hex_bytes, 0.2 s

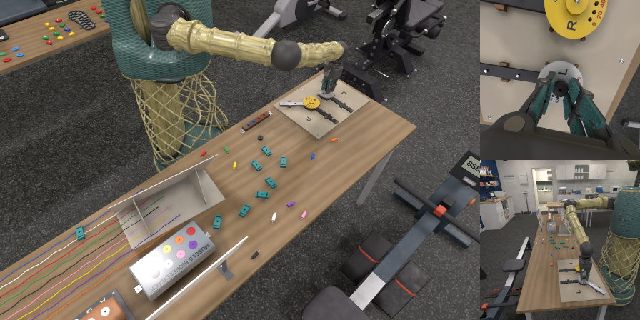R 478 1170 1394, 0 100 0, -56 0 83, 25. Base. Camera 1232, 0 79 61, 100 0 0

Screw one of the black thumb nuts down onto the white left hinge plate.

7FC7FF8097F4805A88D56800800800
